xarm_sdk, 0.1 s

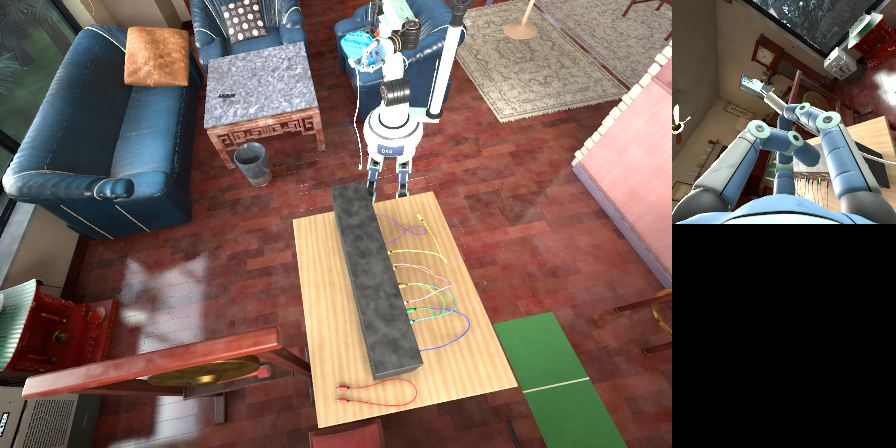R 306 -134 635, 73 -68 1, 1 -1 -100, 13, tips 0 28 99, 7 5 146, -6 5 146. Base. Camera 1306 35 1254, -49 -17 -86, -18 98 -9
arm.set_servo_cartesian([305.9, -133.9, 634.8, -89.2, 0.2, -133.0])
arm.set_gripper_position(80)
arm.move_thumb(0.0, 28.1, 99.3)
arm.move_index(6.7, 5.0, 146.0)
arm.move_middle(-5.8, 5.0, 146.2)
base.move(0.0, 0.0, 0.0)

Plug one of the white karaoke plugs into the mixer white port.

arm.set_servo_cartesian([305.4, -133.8, 634.9, -89.2, 0.2, -133.0])
arm.set_gripper_position(84)
arm.move_thumb(0.0, 28.0, 99.4)
arm.move_index(-8.3, 3.6, 138.0)
arm.move_middle(8.1, 3.7, 139.1)
base.move(-6.4, 35.2, -1.6)
